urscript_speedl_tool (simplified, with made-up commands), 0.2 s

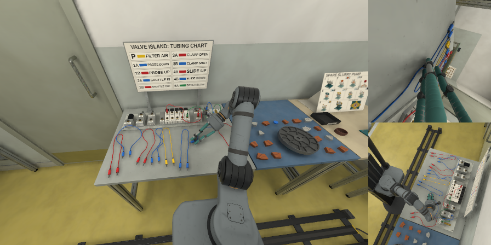R 62 608 475, -74 57 -35, 12 -41 -90, 28. Base. Head -5 44. Camera 632, 0 69 72, 100 0 0

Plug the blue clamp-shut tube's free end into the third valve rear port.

speedl(in_tool([0.003, -0.005, 0.004, 0.00, 0.00, 0.00]), a=5)
rq_move(200)
set_base([0.000, 0.000, 0.00])
set_head([0.00, 0.00])
